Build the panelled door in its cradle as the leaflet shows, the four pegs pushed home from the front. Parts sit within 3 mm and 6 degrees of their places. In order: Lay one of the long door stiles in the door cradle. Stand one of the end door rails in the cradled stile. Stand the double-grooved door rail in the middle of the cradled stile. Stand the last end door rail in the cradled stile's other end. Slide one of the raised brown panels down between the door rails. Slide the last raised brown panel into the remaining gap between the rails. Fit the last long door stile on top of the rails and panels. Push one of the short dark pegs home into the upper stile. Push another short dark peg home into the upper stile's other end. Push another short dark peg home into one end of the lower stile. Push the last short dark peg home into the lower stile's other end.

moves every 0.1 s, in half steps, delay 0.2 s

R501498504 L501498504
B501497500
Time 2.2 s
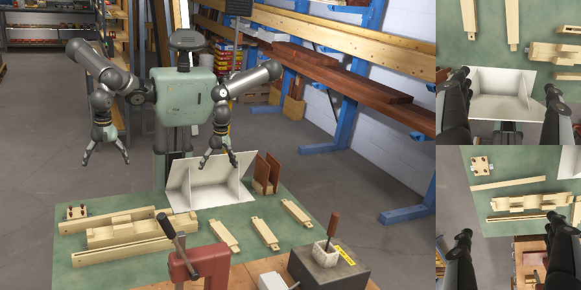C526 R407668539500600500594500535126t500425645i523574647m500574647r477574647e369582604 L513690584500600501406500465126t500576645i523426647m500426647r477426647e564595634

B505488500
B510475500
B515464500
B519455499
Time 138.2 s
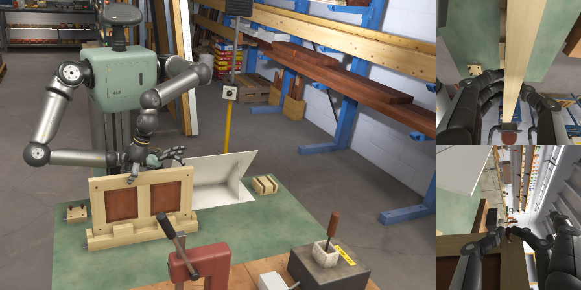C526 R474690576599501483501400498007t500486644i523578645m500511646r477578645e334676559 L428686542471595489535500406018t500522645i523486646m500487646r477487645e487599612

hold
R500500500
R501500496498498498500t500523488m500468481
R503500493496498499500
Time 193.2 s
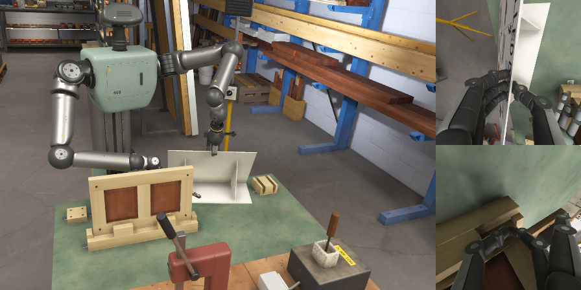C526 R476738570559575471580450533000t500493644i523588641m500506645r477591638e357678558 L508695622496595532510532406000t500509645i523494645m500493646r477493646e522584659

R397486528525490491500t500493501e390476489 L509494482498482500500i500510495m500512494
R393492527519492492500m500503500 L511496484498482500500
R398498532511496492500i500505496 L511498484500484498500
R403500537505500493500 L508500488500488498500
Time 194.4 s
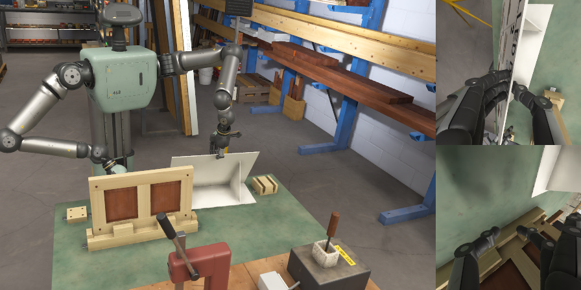C526 R417735586562575476578445531028t500476645i523599632m500522646r477601630e303667567 L513695615490595531530532410000t500509645i523494645m500493646r477492646e522586656

hold
hold
hold
Lt500483491i500507497m500509496r500510496
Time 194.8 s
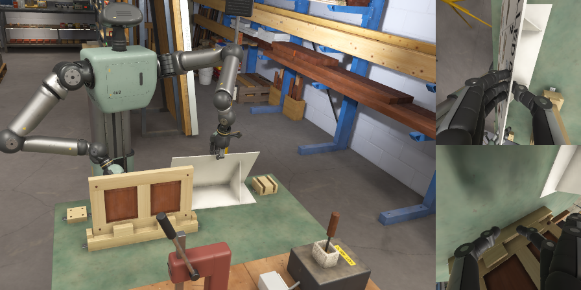C526 R413737587558576471581450532028t500476645i523600632m500522646r477601630e304670570 L513695615490595531530532410000t500509645i523494645m500493646r477492646e522586656

L498496502t500494497i500502499m500503499r500503499
Lt500501500i500499500m500499500r500499500
L498494500
L499482496i500499500m500499500r500499500
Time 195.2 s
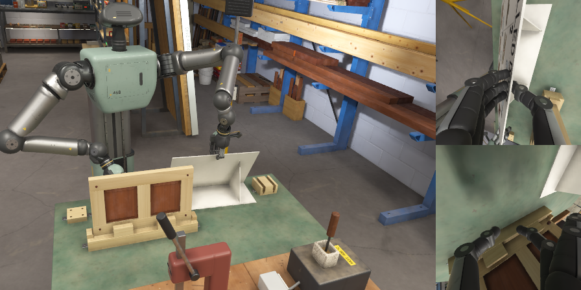C526 R413737587558576471581450532028t500476645i523600632m500522646r477601630e304670570 L513695615490595531530532410000t500510645i523493645m500493646r477492646e522586656

L498468492t500500499i500499500m500499500r500499500
L488452490t500502500i500497500m500497500r500497500
L468444490t500507499i500493500m500493500r500494500
L440448495t500510500i500489501m500490500r500490500
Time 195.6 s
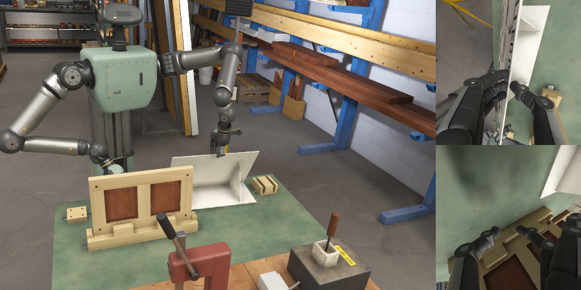C526 R413737587558576471581450532028t500476645i523600632m500522646r477601630e304670570 L513690614490595530530532410002t500511645i523492645m500491646r477490647e521584656

L420460499m500491500
L419468501i500494501e484474491
L429474503e477464488
L445478502e480470490
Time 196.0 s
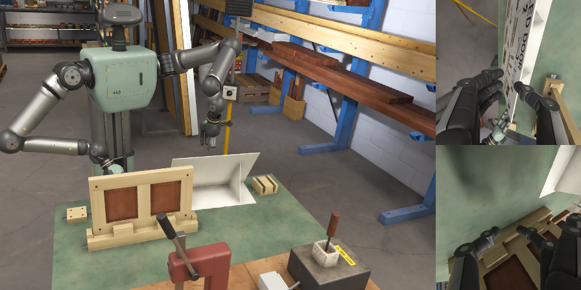C526 R413737587558576471581450532028t500476645i523600632m500522646r477601630e304670570 L499680612490595530530532410020t500520645i523482646m500482646r477481646e519579656

L464484503i500499500e488486492
L482492503
hold
L500500502
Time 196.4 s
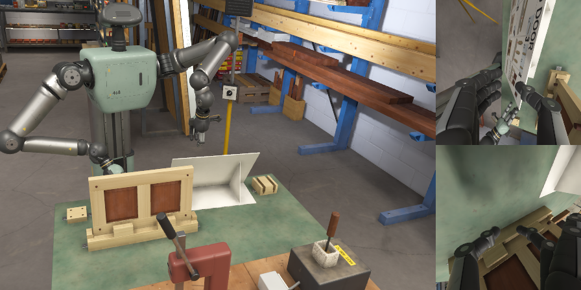C526 R413737587558576471581450532028t500476645i523600632m500522646r477601630e304670570 L489676612490595531530532410023t500521645i523481647m500480646r477480647e515573654

hold
hold
hold
hold
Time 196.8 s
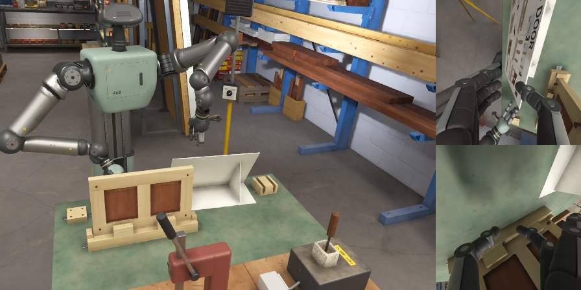C526 R413737587558576471581450532028t500476645i523600632m500522646r477601630e304670570 L489676612490595531530532410024t500521645i523480647m500480646r477480647e515573654

hold
hold
hold
hold
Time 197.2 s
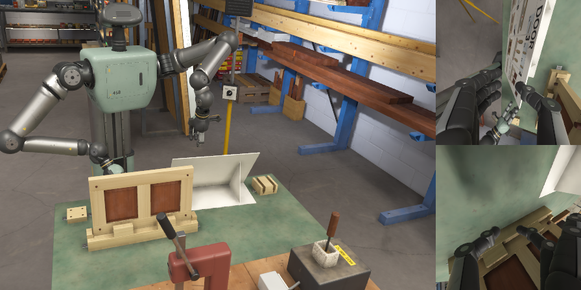C526 R413737587558576471581450532028t500476645i523600632m500522646r477601630e304670570 L489676612490595530530532410024t500521645i523480647m500480646r477480647e515573654

hold
hold
hold
hold
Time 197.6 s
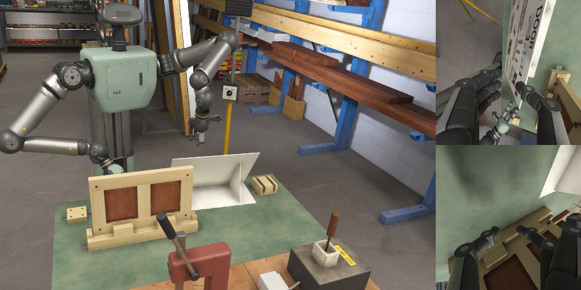C526 R413737587558576471581450532028t500476645i523600632m500522646r477601630e304670570 L489676612490595530530532410024t500521645i523480647m500480646r477480647e515573654

done
